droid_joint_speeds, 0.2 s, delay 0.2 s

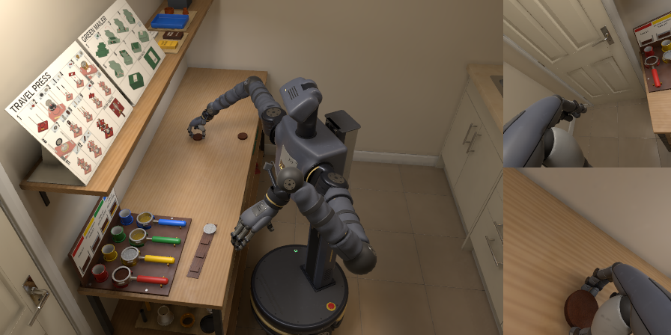R joints 84 100 -130 66 123 -12 -11, 273 -788 18, 0 0 -100, 76 -65 0, 51, tips 15 12 125, 24 78 126, 6 78 125, -10 40 62, -21 39 56. L joints 109 74 -58 113 91 -106 39, 420 351 484, 0 0 -100, -100 0 0, 96, tips 15 12 123, 21 -106 124, 4 -106 125, -13 -107 122, -28 -104 102. Torso joints 698. Base. Camera 727 1073 1440, -29 -69 -66, -92 40 -1

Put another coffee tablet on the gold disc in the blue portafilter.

[-0.76, 0.25, 1.13, 0.59, -1.08, -0.28, 0.92, 0.63, 0.000, 0.000, 0.000, 0.000, 0.000, 0.000, 0.000, 0.000, 0.000, 0.000, 0.000, -0.005, -0.003, 0.000, -0.008, 0.00, -0.01, -0.01, -0.01, -0.01, 0.00, 0.00, 0.00, 0.000, 0.000, 0.000, 0.000, 0.000, 0.000, 0.000, 0.000, 0.000, 0.000, 0.000, 0.000, 0.000, 0.000, 0.000, 0.000, 0.000, 0.000, 0.00]
